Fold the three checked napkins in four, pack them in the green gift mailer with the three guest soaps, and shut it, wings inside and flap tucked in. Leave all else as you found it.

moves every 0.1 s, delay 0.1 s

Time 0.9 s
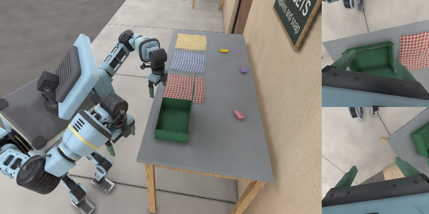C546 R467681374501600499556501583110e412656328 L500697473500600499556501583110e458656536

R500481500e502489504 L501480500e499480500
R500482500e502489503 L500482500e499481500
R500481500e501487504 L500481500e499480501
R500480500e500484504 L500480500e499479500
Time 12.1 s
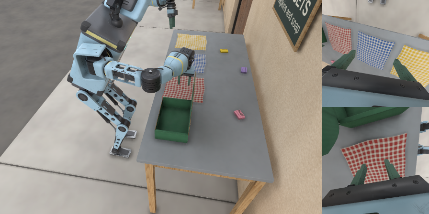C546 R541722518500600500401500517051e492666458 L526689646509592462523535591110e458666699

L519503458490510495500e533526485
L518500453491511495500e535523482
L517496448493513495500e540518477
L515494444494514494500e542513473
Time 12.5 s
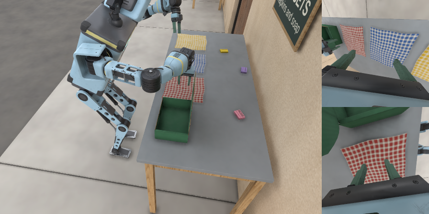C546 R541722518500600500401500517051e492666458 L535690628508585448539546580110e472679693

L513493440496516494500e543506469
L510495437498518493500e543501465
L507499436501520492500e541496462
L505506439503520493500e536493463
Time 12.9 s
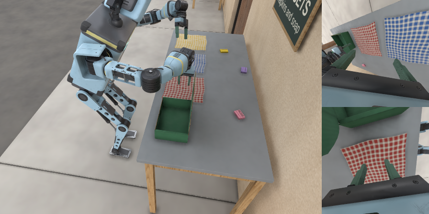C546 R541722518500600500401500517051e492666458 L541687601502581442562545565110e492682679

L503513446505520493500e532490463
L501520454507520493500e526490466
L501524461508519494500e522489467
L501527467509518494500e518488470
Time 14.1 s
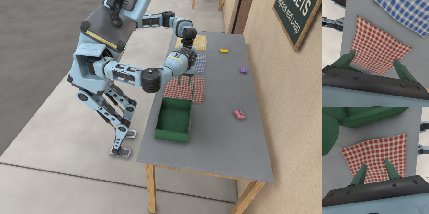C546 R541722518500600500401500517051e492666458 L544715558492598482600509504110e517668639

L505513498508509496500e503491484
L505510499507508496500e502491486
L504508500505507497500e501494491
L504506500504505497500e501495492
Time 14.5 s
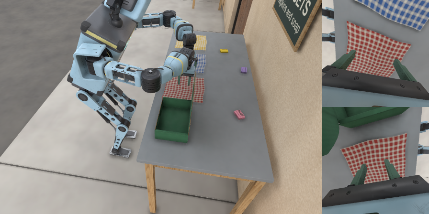C546 R541722518500600500401500517051e492666458 L546721557497600495599503489110e519663632

L503505501503503498500e501497494
L502501500502502499500e500497497
Le500498498
L500500500
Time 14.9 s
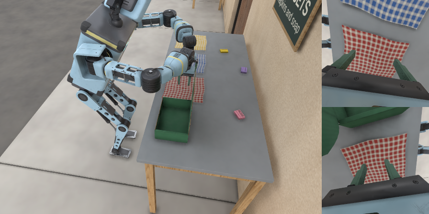C546 R541722518500600500401500517051e492667458 L547722557500600500599500484110e519662629

hold
hold
R500501500 L500501500500500500496
R500503500 L500504500
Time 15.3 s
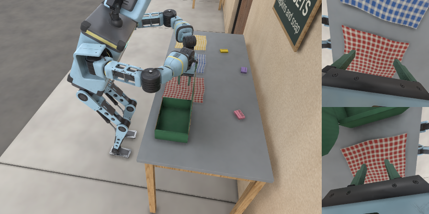C546 R541723518500600500401500517051e492667458 L547722557500600500599500484110e519662629

R500507500500500500497 L500507500500500500488
R501514500 L500514500
R501520500500500500497 L500519500500500500486
R501523500 L501523500
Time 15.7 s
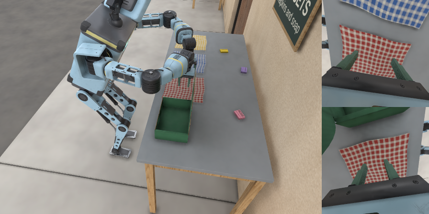C546 R541727518500600500401500517048e492668458 L547727557500600500599500484089e519664629

R501524500 L501524500500500499486
R501523500 L500524500
R501521500500500500497e500508502 L500521500500500500485
R501519500e500506502 L500518500
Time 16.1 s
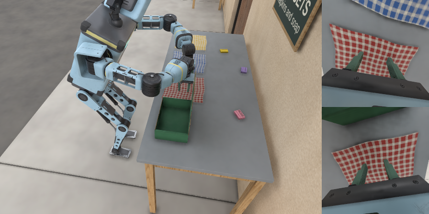C546 R541737518500600500401500517045e492674459 L548737557500600500599500484061e519669628

R501516500 L500516500500500500490
R501513500 L500513500
R500510500 L500510500
R500508500 L500509500e500501499
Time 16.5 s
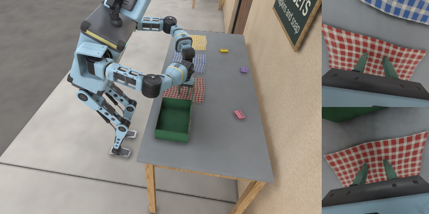C546 R542744518500600500401500517045e492677460 L548744557500600500599500484044e519673628

R500507500 L500508500
R500506500 L500507500
R501504500 L500509500
hold
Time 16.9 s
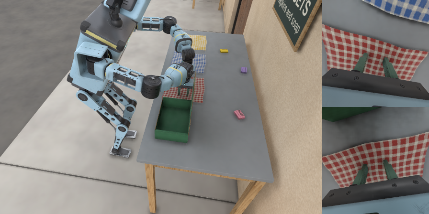C546 R541747518500600500401500517045e492679460 L548745557500600500599500484044e519673627

R501503500500500500497
hold
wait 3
L500506500
R501502499501500500496 L500503500500500500494
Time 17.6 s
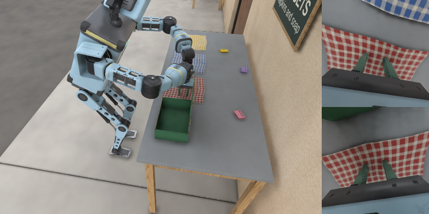C546 R542747518500600500401500517042e492679460 L548745557500600500599500484044e519673627

hold
hold
R500503500
R500503500500500501494 L500503500500501500494
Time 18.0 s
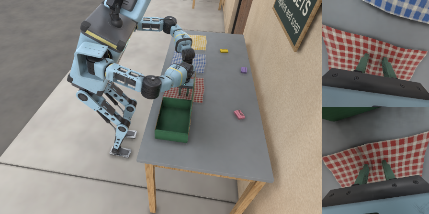C546 R542747518500600500401500517038e492679460 L548745557500600500599500484038e519673627

hold
L500503500500500500500
R499503500500500500495 L500503500500500500495
hold
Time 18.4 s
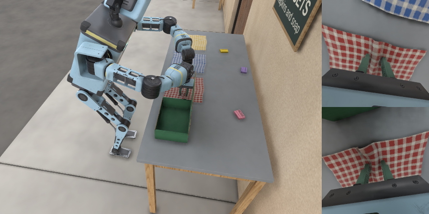C546 R542747518500600500401500517032e492679460 L548745557500600500599500483032e519673627

hold
R500503500500500501494 L500503501500500500494
hold
hold
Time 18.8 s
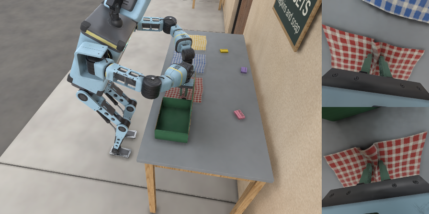C546 R542747518500600500401500517021e492679460 L548745557500600500599500483022e519673627

R500503499500500500495 L500503501501500500494
hold
L500503500500500500500
R500503500500500501494 L500503500500500500495
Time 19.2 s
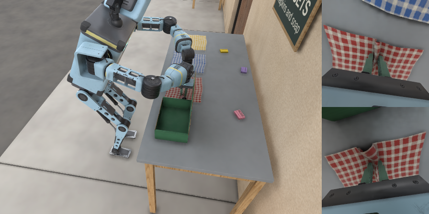C546 R542747518500600500401500516016e492679460 L548745557500600500599500483016e519673627

hold
hold
R499503500500500500497 L501503501500500500496
hold
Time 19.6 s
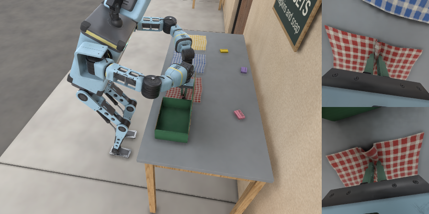C546 R542747518500600500401500517010e492679460 L548745557500600500599500483011e519673627

L500503500500500500503
R500503500500500501495 L500503500500500500495
hold
hold
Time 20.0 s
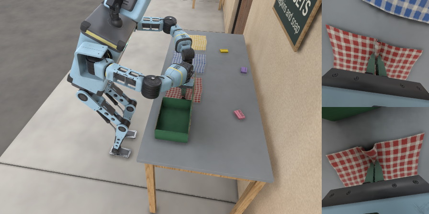C546 R542747518500600500401500516002e492679460 L548745557501600500599499483002e519673627

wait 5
R500500499 L500500501
R500497499 L501497501
R501490500 L502490500
R502483500 L502483500
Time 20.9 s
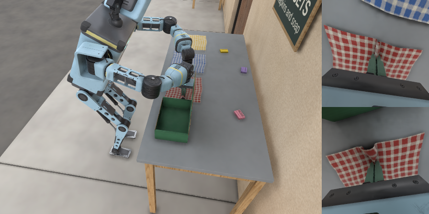C546 R542746518500600500401500516002e492679460 L548745557500600500599500483002e519673628

R502479499 L502479499
R502478499 L502478499
R502477499e501485499 L503477499
R502476500 L503476500e500484500
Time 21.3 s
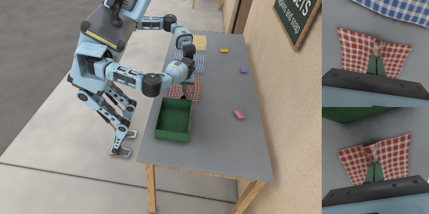C546 R543738517500600500401500517002e492675459 L549736557500600500599499483002e519669628

R502476500500500500500 L503476500
R502477500 L502477500
R503477499 L502477500
R503476499 L503476499
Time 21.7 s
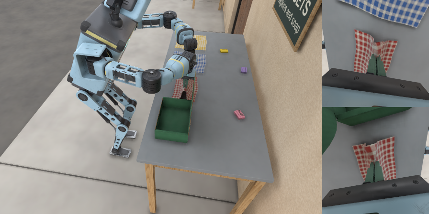C546 R544727517500600500401500517002e493669459 L550725557500600500599500483002e519663628

R502477500 L503476499
R502478499 L503477500
R502479499 L503480500
R502482500 L502483500
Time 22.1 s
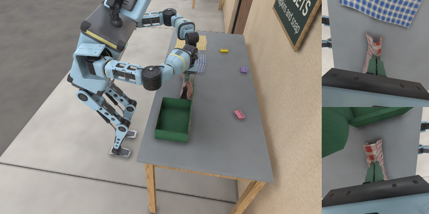C546 R545717517500600500401500517002e493664460 L551715557500600500599499483002e519659628

R501488500 L501488500
R501493500 L501492500
hold
R500499500
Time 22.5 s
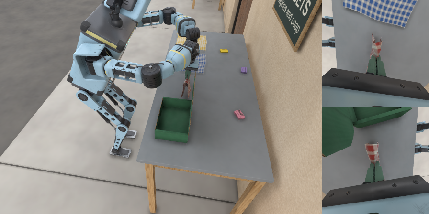C546 R545711517500600500401500517002e493661461 L552709557500600500599500483002e519656627

hold
hold
hold
L500500500
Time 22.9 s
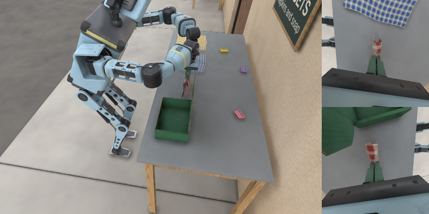C546 R545710517500600500401500517002e493661461 L552709557500600500599500483002e519656627

hold
hold
hold
hold
